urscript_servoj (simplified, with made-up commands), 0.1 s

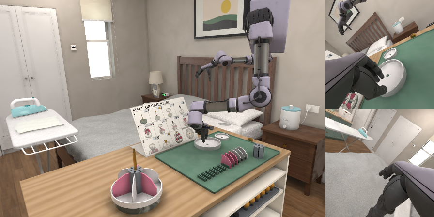R joints -23 54 126 19 -51 44, 439 -412 345, 19 2 -98, 98 -7 19, 96, tips 15 -12 123, 26 105 124, 5 106 125, -16 106 122, -40 102 103. L joints -10 14 92 66 -85 -97, 289 199 82, 0 -26 -97, 0 97 -26, 16, tips 15 -31 125, 22 -63 125, 5 -62 125, -11 -40 66, -27 -38 59. Torso joints 679. Base. Camera 27 1396 603, 38 -89 -26, -92 -39 -4
right: servoj([-0.3969, 0.9473, 2.2007, 0.3310, -0.8862, 0.7657])
right: rq_move(0)
right: set_thumb([0.015, -0.012, 0.123])
right: set_index([0.026, 0.105, 0.124])
right: set_middle([0.005, 0.106, 0.125])
right: set_ring([-0.016, 0.106, 0.122])
right: set_little([-0.040, 0.102, 0.103])
left: servoj([-0.1792, 0.2466, 1.5999, 1.1597, -1.4753, -1.6890])
left: rq_move(211)
left: set_thumb([0.015, -0.031, 0.125])
left: set_index([0.022, -0.063, 0.125])
left: set_middle([0.005, -0.062, 0.125])
left: set_ring([-0.011, -0.040, 0.066])
left: set_little([-0.027, -0.038, 0.059])
set_torso([0.679])
set_base([0.000, 0.000, 0.0000])

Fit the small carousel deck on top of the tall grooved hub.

right: servoj([-0.3984, 0.9510, 2.2004, 0.3309, -0.8843, 0.7689])
left: servoj([-0.1691, 0.2323, 1.5596, 1.1488, -1.4652, -1.7181])
set_base([0.000, 0.000, 0.0001])
